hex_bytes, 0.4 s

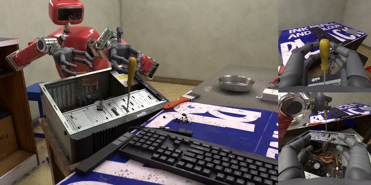R -241 237 1017, 76 31 -57, -63 13 -77, 70, tips 18 -43 146, 18 43 147, -18 43 147, -18 -43 147. L -31 194 825, 40 27 -87, -91 2 -41, 20, tips 18 17 145, 18 -18 145, -18 -16 146, -18 17 146. Camera 1104, -1 33 94, 100 2 0

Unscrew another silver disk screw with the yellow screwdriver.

8007FF80080080080070C8008008008008008008008008008008008008267EA7E73A980A7FEF69800800800800800800800800800800800800
